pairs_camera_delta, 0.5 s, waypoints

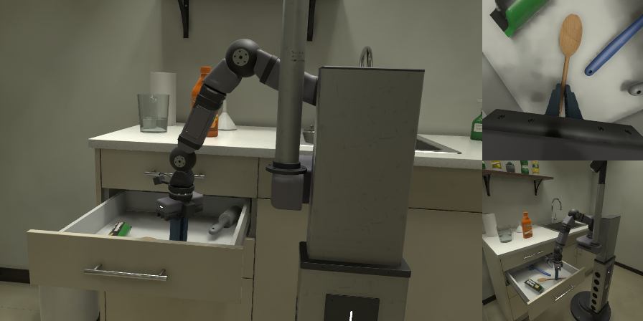R -179 259 1131, -9 97 24, 67 -12 73, 10. Camera 492, 4 -98 -19

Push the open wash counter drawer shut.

position x=+0 y=-8 z=-3 grip=+16
